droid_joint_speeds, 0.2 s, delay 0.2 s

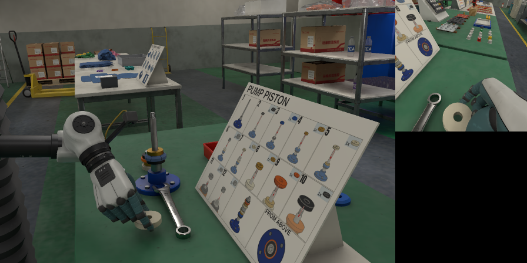R joints -4 23 84 -22 -65 121, 413 -502 836, 49 -7 -87, -15 -99 -1, 31, tips 15 15 124, 16 77 125, 6 45 62, -10 43 55, -22 42 51. Torso joints 444. Base. Camera 265 -1150 1209, 36 89 -29, 92 -39 -4

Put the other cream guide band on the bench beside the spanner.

[0.00, -0.01, -0.04, -0.02, 0.03, 0.02, 0.64, 0.001, -0.054, 0.006, -0.001, 0.051, 0.005, 0.000, 0.000, 0.000, 0.000, 0.000, 0.000, 0.000, 0.000, 0.000, 0.000, 0.000, 0.000, 0.00]
